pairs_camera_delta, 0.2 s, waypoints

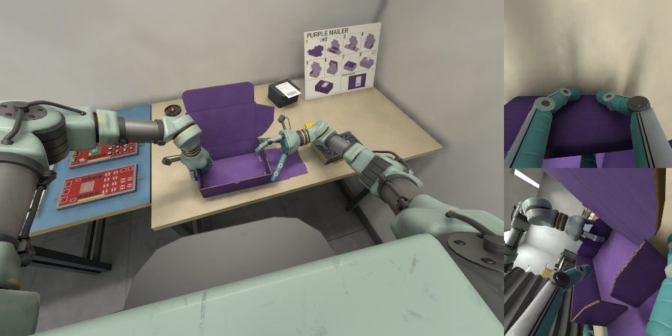R 26 -64 687, -95 29 -7, 10 54 84, 135, tips 0 0 147, 96 57 128, -99 58 125. L -197 12 727, -4 47 88, -73 -62 29, 21, tips 0 23 146, 21 -10 149, -8 -3 142. Base. Head -13 55. Camera 627, 0 -57 -82

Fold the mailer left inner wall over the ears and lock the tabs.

R: position x=+1 y=+0 z=+1 rotation rx=+0.0 ry=+0.0 rz=+0.1 grip=-3 thumb thumb_x=+0 thumb_y=+0 thumb_z=+0 index index_x=+1 index_y=+0 index_z=-1 middle middle_x=+2 middle_y=-2 middle_z=+2 | L: position x=+0 y=+1 z=+1 rotation rx=+0.0 ry=+0.6 rz=-0.2 grip=-14 thumb thumb_x=+0 thumb_y=-3 thumb_z=-1 index index_x=-7 index_y=-3 index_z=-1 middle middle_x=+9 middle_y=+4 middle_z=-5 | base forward=+0 left=+0 turn_left=+0.0 | head pan=+0.1 tilt=-0.1
